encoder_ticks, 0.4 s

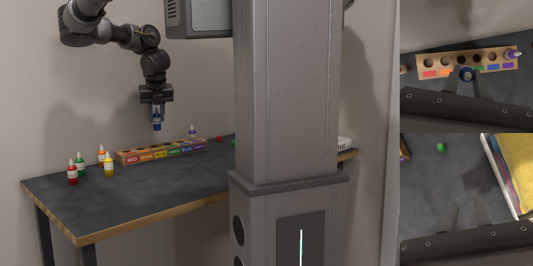R joints 78 32 -115 111 -59 -32 160, 455 -222 128, 21 1 -98, 7 -100 0, 30. L joints 68 20 -91 87 -67 -38 144, 578 125 144, 37 -3 -93, -9 -100 0, 27. Torso joints 870. Base. Camera -845 392 425, 93 -27 -23, -29 -96 -4
2933,2418,739,3314,1373,1683,3871,30,2821,2276,1012,3039,1290,1610,3685,27,870,0,0,2048

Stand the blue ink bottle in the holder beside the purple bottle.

2933,2418,739,3314,1373,1683,3871,30,2818,2188,1013,2908,1327,1626,3626,23,870,0,0,2048
